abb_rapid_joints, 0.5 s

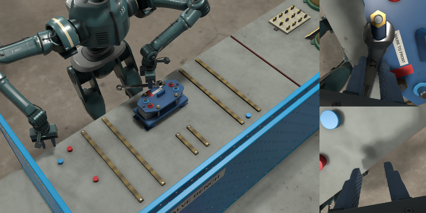R joints 63 104 -97 117 -100 58 43, 246 -487 852, 0 0 -100, -45 -89 0, 35. L joints 106 20 -115 121 93 -66 153, 326 44 947, 1 0 -100, 82 -57 0, 20. Torso joints 427. Base. Camera 1289 -699 2364, -47 39 -80, 64 77 0
T_ROB_R: MoveAbsJ [63.2,104.1,-97.3,117.1,-100.5,57.6,42.7], vmax, fine, tool0;
T_ROB_R: g_MoveTo 35.2;
T_ROB_L: MoveAbsJ [106.4,20.1,-115.2,121.3,93.4,-65.8,152.6], vmax, fine, tool0;
T_ROB_L: g_MoveTo 20.3;
Set_torso [426.9];
Set_base [0.0,0.0,0.0];

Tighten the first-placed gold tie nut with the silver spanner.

T_ROB_L: MoveAbsJ [106.7,22.5,-115.8,122.4,93.1,-66.1,149.3], vmax, fine, tool0;
T_ROB_L: g_MoveTo 0.0;
Set_base [0.1,0.0,0.0];
